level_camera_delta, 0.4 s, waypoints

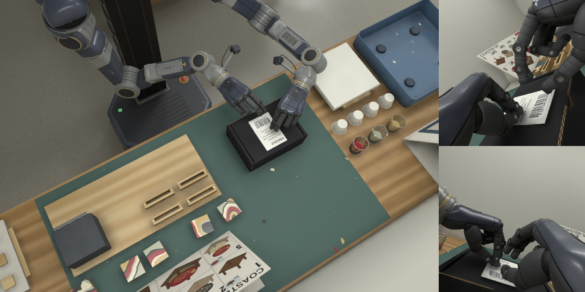R 161 1092 541, 68 57 -46, 24 -76 -60, 16, tips 15 32 124, 24 62 125, 7 62 125, -10 40 66, -21 39 59. L 216 1123 499, -27 82 -51, 39 58 72, 0, tips 15 -46 122, 24 -49 125, 7 -50 126, -10 -41 61, -22 -41 55. Base. Camera 1211, 3 93 36, 100 -3 0

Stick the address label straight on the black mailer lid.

R475489497499500499520t500491500i500510500m500510500r500500500l501500499 L500502489501500500501t500498500i498503499m499504498r500500499l501500500 B500500500
